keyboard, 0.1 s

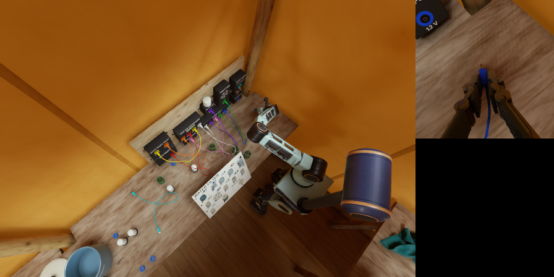R 363 1379 857, -17 84 52, 95 -1 31, 12. Base. Camera 1453, -3 91 40, 100 3 0

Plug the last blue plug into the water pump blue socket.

> a18 r2 w10 q7 x12
